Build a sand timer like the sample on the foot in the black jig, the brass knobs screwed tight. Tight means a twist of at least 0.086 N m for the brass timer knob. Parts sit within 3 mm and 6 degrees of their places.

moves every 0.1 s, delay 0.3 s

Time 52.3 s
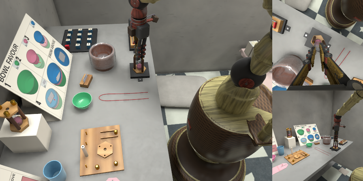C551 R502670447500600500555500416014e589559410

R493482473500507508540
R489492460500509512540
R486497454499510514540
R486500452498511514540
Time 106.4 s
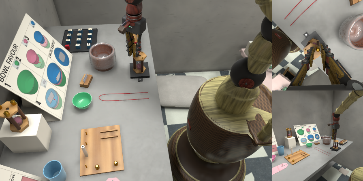C551 R497666447500600500407500538020e585556411

R500475498500489500500
R499478489502492502500
R498489481503487505500
R498496476503484506500
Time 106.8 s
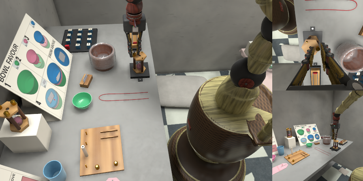C551 R497662447499600500401499486021e587555410

R498499475503483506500
R497501475503483506500
R497501476503483506500
R497501476503483506500
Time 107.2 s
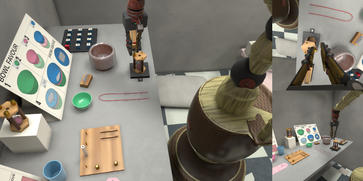C551 R496657440494600503405495469020e593554407

R497500475503483506500
R498500475503483506500
R498500475503483506500
R497500475503482505500
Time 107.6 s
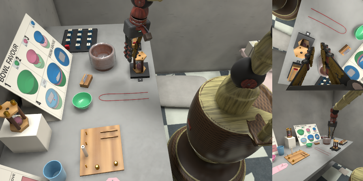C551 R494658428483598506419489443020e601553403

R497501475503482505500
R497501475503482504500
R498501474503482504500
R498501474503482503500
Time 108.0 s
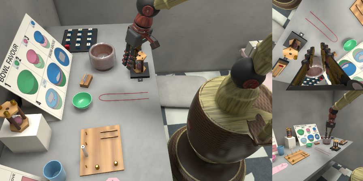C551 R492657417473596506438488422021e607553401

R498500474503482503500
R497500474503482503500
R497501474503482502500
R497501474503482501500
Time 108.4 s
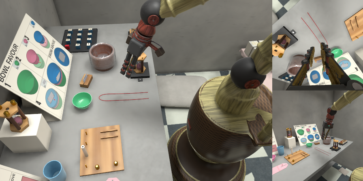C551 R491657405468595503462490408021e609553401

R497500474503482501500
R498500473503482501500
R498500473504482501500
R498500474504482501500
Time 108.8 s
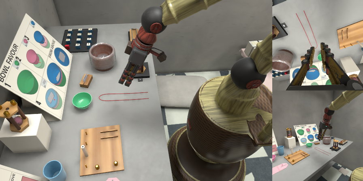C551 R489657393465594499489495401020e608553401

R498501474503482501500
R498501474503482500500
R497501474504482500500
R497501473504482500500
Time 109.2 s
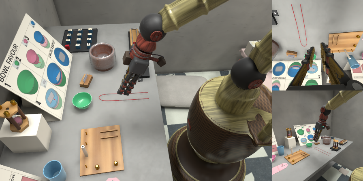C551 R487657381465593496516502401020e606553400

R498502473504482500500
R498502474503482499500
R498502474503482498500
R498503474504482497500
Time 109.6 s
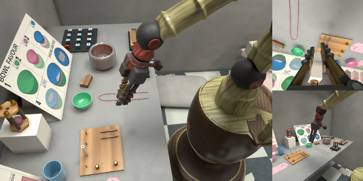C551 R485658369467594493543508410021e601554398

R498503474504482497500
R498503474504482497500
R498503474504482496500
R498503474504483495500
